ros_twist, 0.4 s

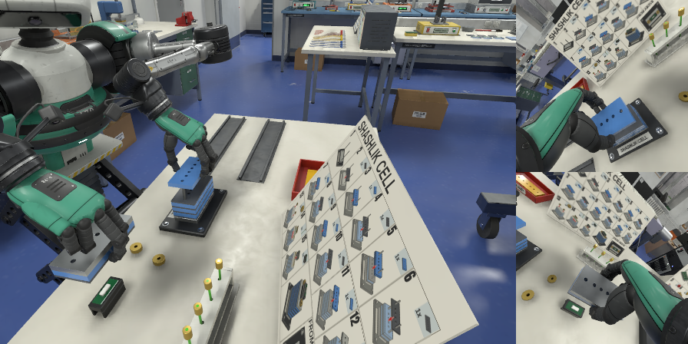R 431 -294 148, 0 0 -100, 99 14 0, 50, tips 15 12 124, 25 78 125, 6 78 126, -10 43 56, -22 42 51. L 425 -22 123, -1 5 -100, -99 -13 1, 51, tips 15 -11 124, 24 -78 125, 6 -78 125, -10 -43 56, -22 -42 51. Base. Camera 777 -516 496, -30 78 -54, 93 36 0

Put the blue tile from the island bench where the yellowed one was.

right_twist: {linear: {x: 0.000, y: 0.000, z: 0.000}, angular: {x: 0.00, y: 0.00, z: 0.00}}
right_gripper: {position: 0.036}
right_thumb: {thumb_x: 0.000, thumb_y: 0.000, thumb_z: 0.000}
right_index: {index_x: 0.000, index_y: 0.000, index_z: 0.000}
right_middle: {middle_x: 0.000, middle_y: 0.000, middle_z: 0.000}
right_ring: {ring_x: 0.000, ring_y: 0.000, ring_z: 0.000}
right_little: {little_x: 0.000, little_y: 0.000, little_z: 0.000}
left_twist: {linear: {x: 0.000, y: 0.000, z: -0.018}, angular: {x: -0.02, y: 0.00, z: 0.00}}
left_gripper: {position: 0.037}
left_thumb: {thumb_x: 0.000, thumb_y: 0.000, thumb_z: 0.000}
left_index: {index_x: 0.000, index_y: 0.000, index_z: 0.000}
left_middle: {middle_x: 0.000, middle_y: 0.000, middle_z: 0.000}
left_ring: {ring_x: 0.000, ring_y: 0.000, ring_z: 0.000}
left_little: {little_x: 0.000, little_y: 0.000, little_z: 0.000}
cmd_vel: {linear: {x: 0.000, y: 0.000}, angular: {z: 0.000}}
